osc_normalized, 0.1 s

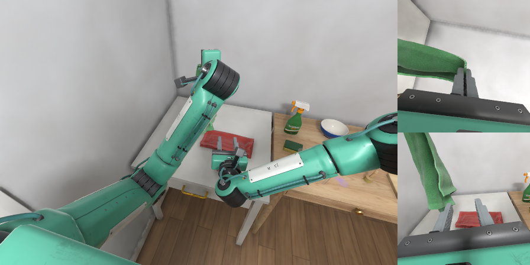R 613 53 1090, 97 21 -8, 21 -98 -1, 44. L 712 168 1315, 88 40 -27, 25 9 96, 3. Base. Head 16 44. Camera 135 24 1586, 69 20 -70, 28 -96 0

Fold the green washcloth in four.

[0.009, 0.018, -0.032, 0.023, -0.072, 0.011, 0.19, 0.007, -0.043, 0.009, 0.009, -0.025, 0.035, 0.99, 0.000, 0.000, 0.000, 0.000, 0.000]
